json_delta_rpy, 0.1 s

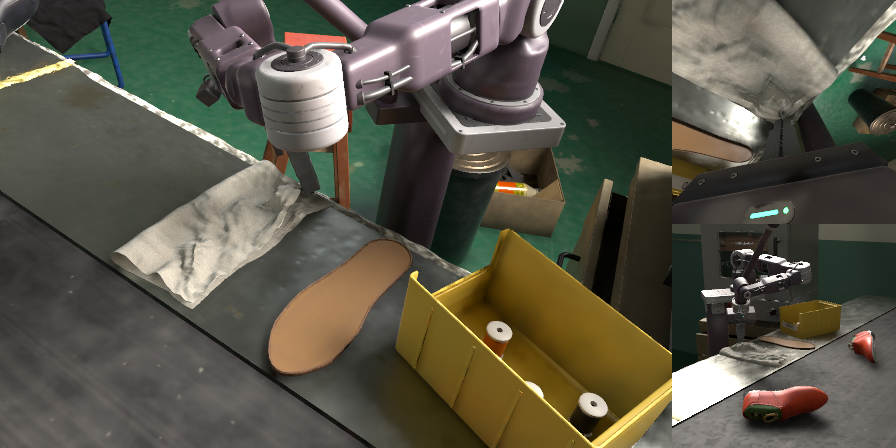R 40 -201 823, 3 37 -93, -100 8 0, 2. Camera 756 -446 1380, -71 29 -64, 29 95 11

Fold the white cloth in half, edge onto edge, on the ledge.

{"arm": {"grip": 0.00}}
